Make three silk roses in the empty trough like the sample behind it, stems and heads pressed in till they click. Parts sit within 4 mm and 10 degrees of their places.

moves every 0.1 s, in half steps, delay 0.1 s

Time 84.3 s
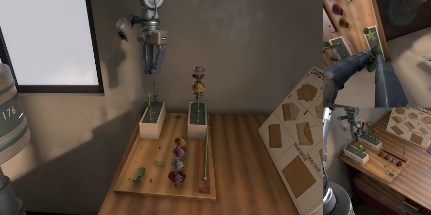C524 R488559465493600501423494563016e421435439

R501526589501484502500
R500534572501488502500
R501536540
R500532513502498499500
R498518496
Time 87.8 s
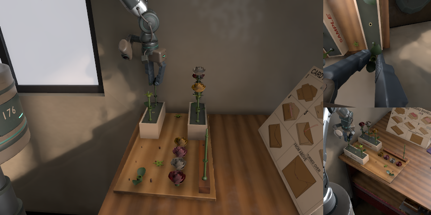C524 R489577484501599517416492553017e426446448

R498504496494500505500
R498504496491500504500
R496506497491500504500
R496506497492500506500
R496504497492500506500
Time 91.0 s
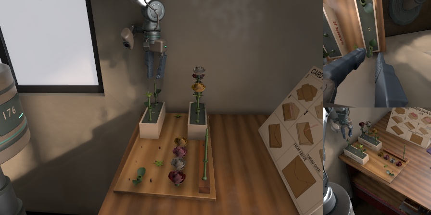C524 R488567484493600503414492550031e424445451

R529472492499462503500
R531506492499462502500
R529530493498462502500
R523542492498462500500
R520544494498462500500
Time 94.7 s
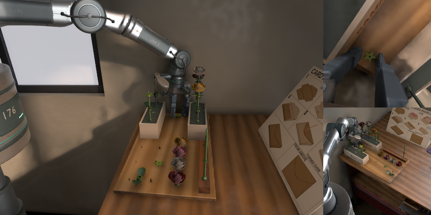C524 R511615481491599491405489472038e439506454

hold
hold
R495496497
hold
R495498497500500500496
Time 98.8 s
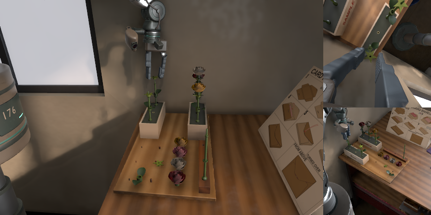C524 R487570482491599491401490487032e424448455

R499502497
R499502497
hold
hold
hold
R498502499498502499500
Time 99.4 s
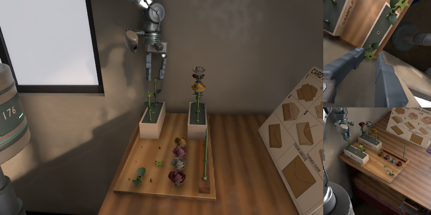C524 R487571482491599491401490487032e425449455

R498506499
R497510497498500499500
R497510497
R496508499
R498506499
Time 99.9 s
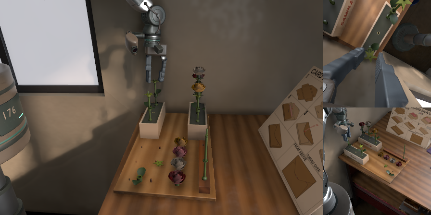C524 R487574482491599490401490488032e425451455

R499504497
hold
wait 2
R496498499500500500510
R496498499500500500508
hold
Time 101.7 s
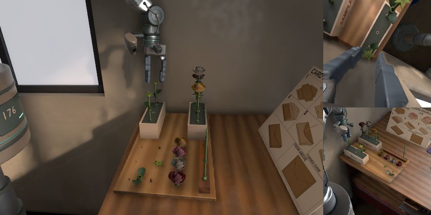C524 R486573482491599490401490488040e425450455

R521474433503506499500
R531490411503508497500
R533506403503510497500
R532518403503510497500
R533524403503510495500
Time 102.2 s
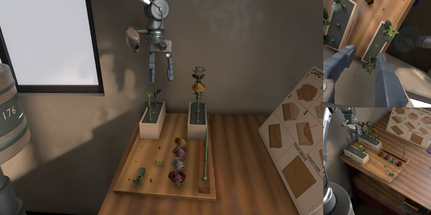C524 R492569465493599493401492493053e426445445

R532528404503512494500
R530532407503512494500
R532540411503512494500
R530548412502512494500
R529556419504512494500
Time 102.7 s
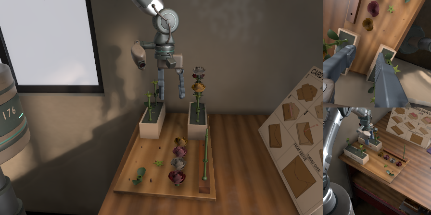C524 R501578440496600497400496503053e433450430

R524564428504510494500
R516570445502508494500
R510570465500506496500
R505556484
R499538494500502498500
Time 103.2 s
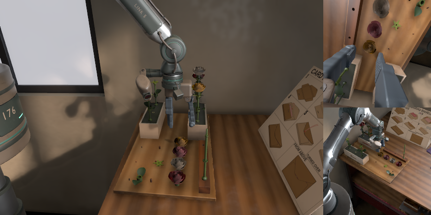C524 R508596423500600500401500512053e440464420

R498518500
hold
hold
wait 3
R498498502
hold
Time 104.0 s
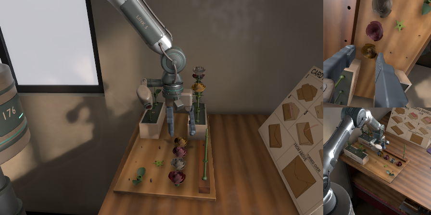C524 R508602422500600500401500513053e442468420

hold
R498496500
hold
R498500500
R498514500
R498528498
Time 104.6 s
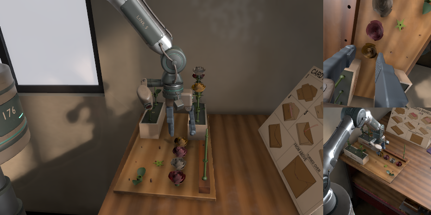C524 R508602422500600500401500513053e442468420

R498538498
R500538498
R498530500
R500518500
R500508500
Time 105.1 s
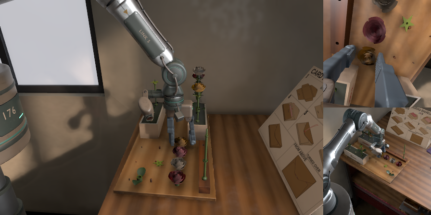C524 R508612422500600500401500513053e444476420

R498502500
hold
R496498500498500498460
R498496500498500498460
R498496500500500500460
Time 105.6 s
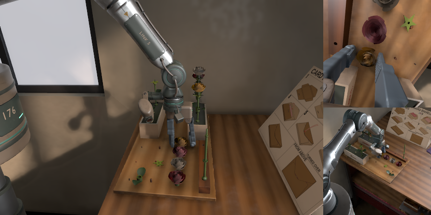C524 R508613422501600499401501513053e444477420

R500496498500500500460
R498498498500500500490
R498498500500500500490
R498498500500500500490
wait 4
R498478500
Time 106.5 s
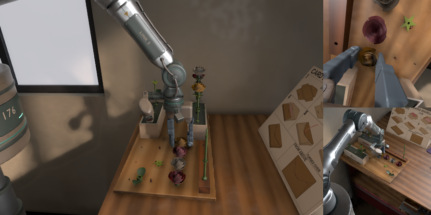C524 R508613422501600499401501513043e444477420

R496456501
R493432505
R487418510
R478408519
R467406527
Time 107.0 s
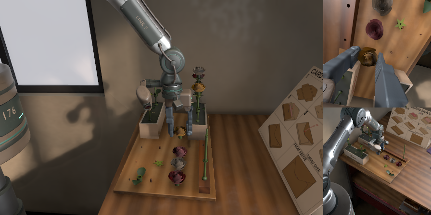C524 R507600423501600499401501513043e441466421

R461408536
R455414541500502502500
R450420546
R447424550
R443428553
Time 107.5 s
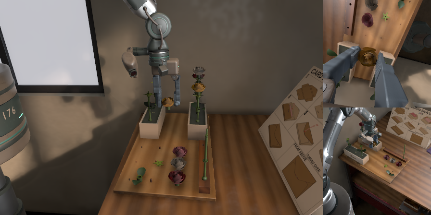C524 R497577433501600499401501514043e430444426

R441436553500502502500
R441454553
R447474549
R468500529
R489520510
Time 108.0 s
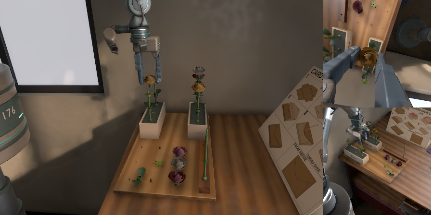C524 R482563447501600499401501515043e418430433

R498518498
hold
R496496499
hold
hold
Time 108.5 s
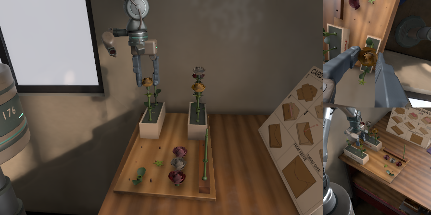C524 R481566449500600499401501515043e418431434

R500504498
R500508498
R498508498
R498504498
R498504498
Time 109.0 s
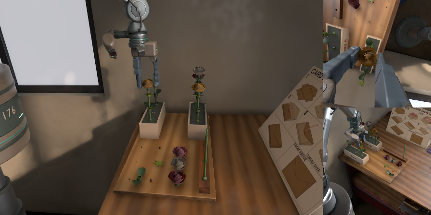C524 R481568449500600499401500514043e419432434

R498504498
hold
hold
hold
R498504498
R498508498
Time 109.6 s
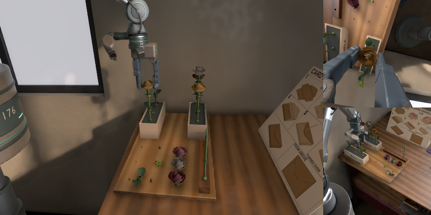C524 R481569449500600499401501515043e420433434

R498512498
R498514498
R498516498
R498514498
R498516498
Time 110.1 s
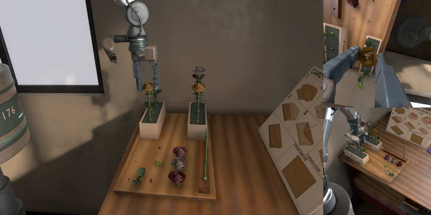C524 R481571449501600499401501515043e421434435

hold
hold
R498508498
R498502498
R498498498
R498496498
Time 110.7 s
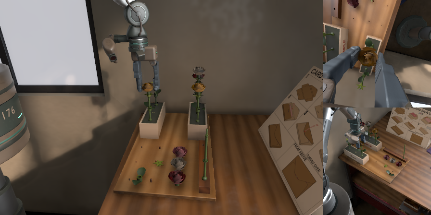C524 R481571449501600499401501515043e421434435

hold
hold
R498496498500500500515
hold
hold
R498496498
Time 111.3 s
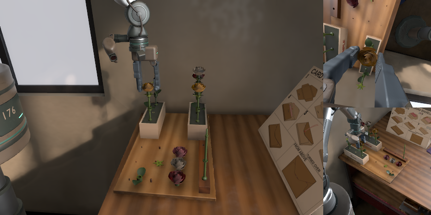C524 R481571449500600499401500514052e421434435

hold
hold
hold
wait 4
R492494499
R488490498
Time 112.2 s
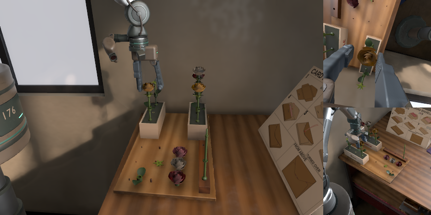C524 R481571449500600499401500514058e421434435

R490484499
R496476499
R498464498
R499454492500500500496
R507458465
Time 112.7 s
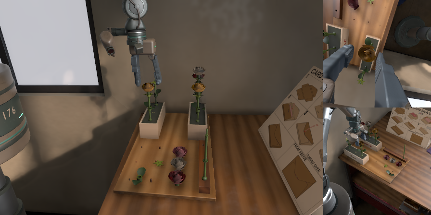C524 R480564449500600499401500514058e418430434

R519470435
R526494411
R529516403
R527530403500500498500
R526536406500500498500
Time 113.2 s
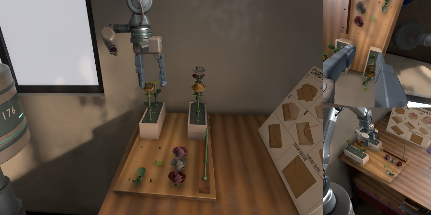C524 R486562429500600499401500514054e419429424

R526540408
R526542410
R526546412
R525548414
R525552414
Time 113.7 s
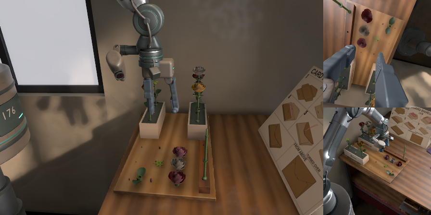C524 R493575404500600500401500514054e427439411

R523554416
R522560420
R522562426
R518564439
R512564454
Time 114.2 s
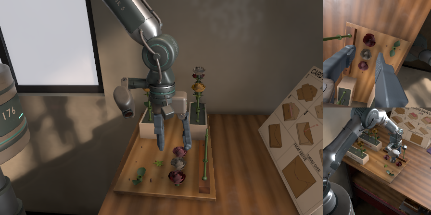C524 R500591382500600500401500514054e435455397

R507552475
R501536494
R498516502
R498502502500498498500
R498496502
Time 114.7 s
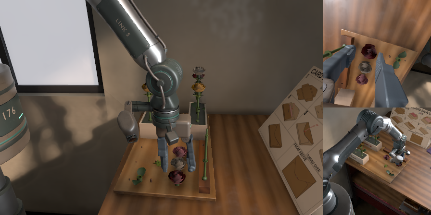C524 R501602377500600499401500514054e439467393

hold
hold
hold
R499496504
hold
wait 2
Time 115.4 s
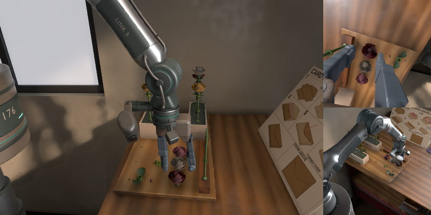C524 R502602378501600500401501513054e439466393

R498514502
R496530503500502500500
R496540503
R498538502
R500530502
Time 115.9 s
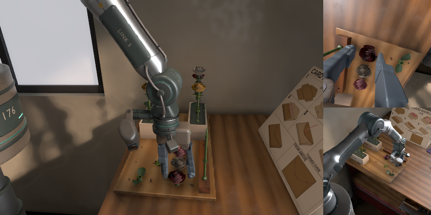C524 R501609378500600500401500514054e440471393

R500522502
hold
hold
hold
hold
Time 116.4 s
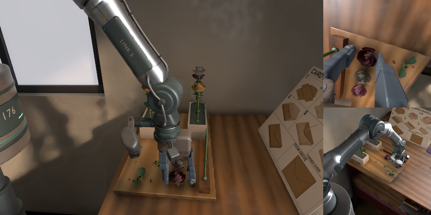C524 R502613378501600500401501514054e441476392

R498498502500500500460
R498498502500500500460
R496498503500500500460
R496496501500500500460
R496496501500500500490
R496496501500500500490
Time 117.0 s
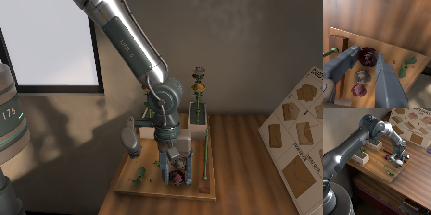C524 R502613378501600500401501514043e441476392

R496496501498500500490
hold
R496496503500500500500
hold
hold
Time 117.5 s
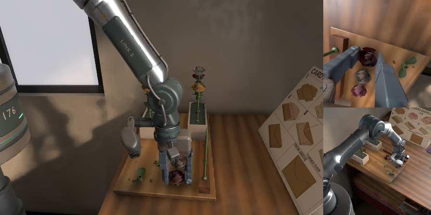C524 R502613378501600500401501514043e441476393

hold
hold
R496478501
R496456503
R496430511
R495416521
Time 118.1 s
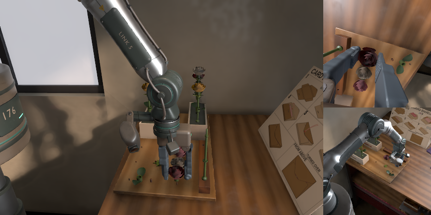C524 R502607378501600500401501514043e440472393

R494410537
R490414554
R488418567
R487424575
R486432581
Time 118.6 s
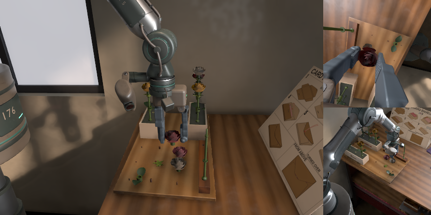C524 R500585391501600499401501514043e435453400

R485438585
R485442587
R483446590
R484450592
R484454593
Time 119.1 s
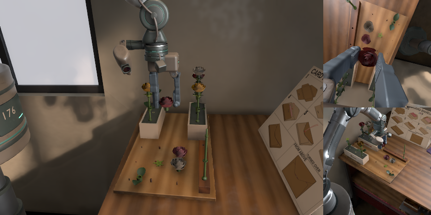C524 R496569414501600499401501514043e428439414

R484458595
R484460595502500500500
R482464596
R483468598
R483474600
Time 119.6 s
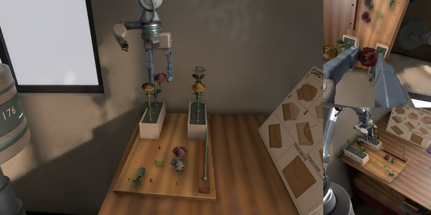C524 R492559440501600499401501514043e421432427

R483476600
R483480600
R483486600
R483498600
R484512595
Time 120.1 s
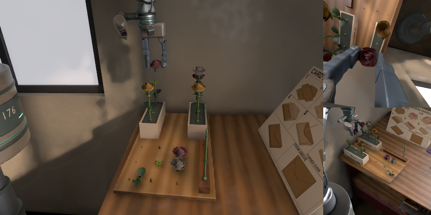C524 R488555468501600499401501515043e417432441

R486532577
R490546554
R494546525
R497534505
R497516496
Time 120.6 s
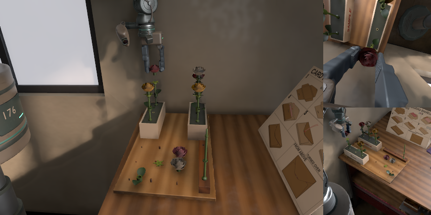C524 R486565484501600500401501514043e419439452

hold
R498498498
hold
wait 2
R497496494
R497498492
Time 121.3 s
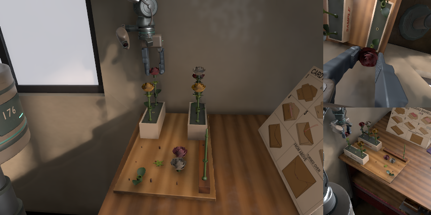C524 R486566484501600500401501514043e420440452

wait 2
R498496498
hold
R497498496
R497502496
R498506498502502498500
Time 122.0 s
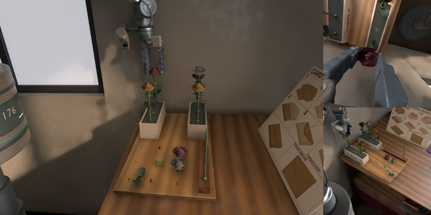C524 R486566483501600500401501514043e420440452

R498506498
R498504498500500500500
R498504498
R498504498
hold
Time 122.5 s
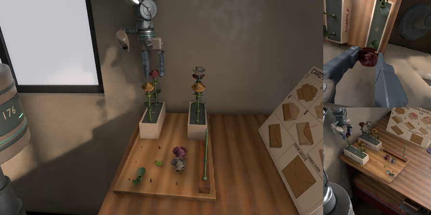C524 R486569483501600500401501515043e420441452

hold
hold
R497502496
R497508496
R498512498
R498514498
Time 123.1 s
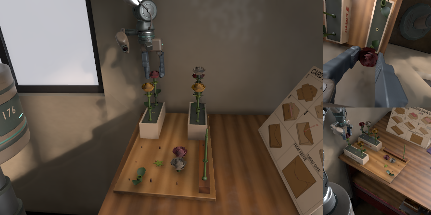C524 R486570483502600500401502515043e421442452

R495516497
R497518496
hold
hold
hold
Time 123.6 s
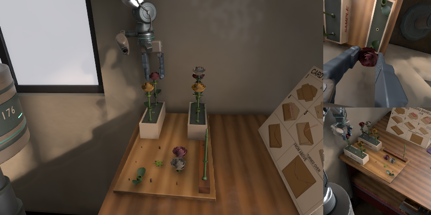C524 R486571483502600500401502515042e421443453

R495508497
R495502497
R495498497
R495494497
hold
hold
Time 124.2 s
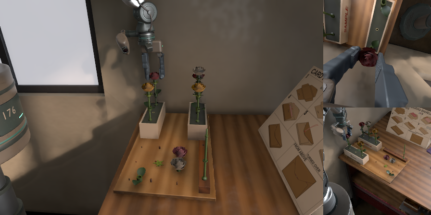C524 R486571483502600500401501515043e421443453

R497494496500500500515
hold
hold
hold
hold
hold
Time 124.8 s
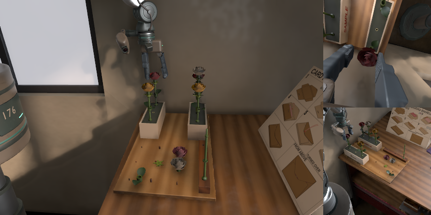C524 R486571483501600500401501515058e421442452

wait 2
R492494499
R488490500
R490482500
R496474499
R498464498
